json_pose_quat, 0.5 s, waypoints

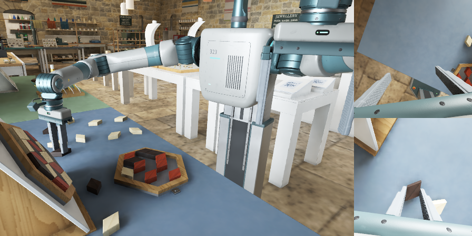R 629 -419 29, 0 0 -100, 26 -97 0, 38. L 507 380 316, 0 0 -100, 40 -92 0, 128. Base. Camera 956 476 458, -71 -62 -33, -66 75 2
{"right": {"position": [0.629, -0.419, 0.029], "rotation": [0.000, -0.991, -0.131, 0.000], "gripper": 0.038}, "left": {"position": [0.507, 0.380, 0.316], "rotation": [0.000, 0.979, 0.205, -0.001], "gripper": 0.128}, "base": [0.000, 0.000, 0.000]}

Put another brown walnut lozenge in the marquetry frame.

{"right": {"position": [0.613, -0.356, 0.079], "rotation": [-0.001, -0.991, -0.136, 0.000], "gripper": 0.035}, "left": {"position": [0.506, 0.380, 0.316], "rotation": [0.003, 0.979, 0.204, -0.001]}}
